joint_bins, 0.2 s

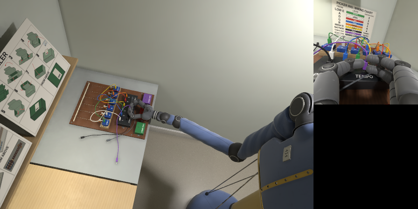R joints 6 0 26 78 -16 0 77, 896 -487 66, 98 -16 -9, -15 -98 14, 3, tips 0 -14 159, 15 11 160, -15 11 161. Torso joints 936. Base. Camera 726 440 1557, -1 -56 -83, -98 -16 12

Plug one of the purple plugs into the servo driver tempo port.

128 128 129 130 127 129 130 0 128 128 128 128 128 128 128 128 128 128 128 128 128
